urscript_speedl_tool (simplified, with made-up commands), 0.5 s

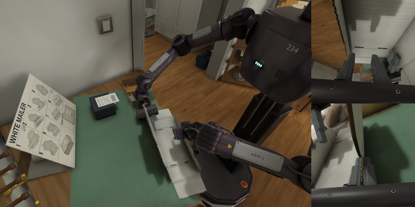R 33 713 540, 35 26 -90, -92 28 -28, 3. L 152 668 495, -19 78 60, -96 -3 -26, 29. Base. Camera 1529, 4 70 71, 100 -6 0

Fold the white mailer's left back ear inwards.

right: speedl(in_tool([0.000, 0.000, 0.001, 0.00, 0.00, 0.00]), a=5)
right: rq_move(255)
left: speedl(in_tool([0.057, -0.002, -0.081, -0.13, 0.08, 0.64]), a=5)
left: rq_move(215)
set_base([0.000, 0.000, 0.000])
